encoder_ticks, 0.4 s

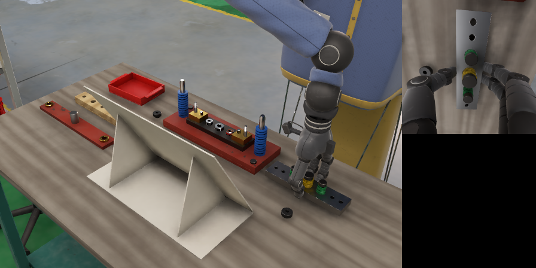R joints 112 -2 -109 109 -65 14 18, 568 209 881, 0 -1 -100, -100 -4 0, 49, tips 0 -36 176, 15 36 178, -15 36 179. Torso joints 605. Camera 1372 626 1651, -58 -57 -58, -70 72 -1
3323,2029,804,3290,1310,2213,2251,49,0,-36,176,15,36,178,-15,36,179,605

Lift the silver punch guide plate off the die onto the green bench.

3316,2027,800,3297,1317,2203,2259,34,0,-2,163,15,8,170,-15,7,170,606
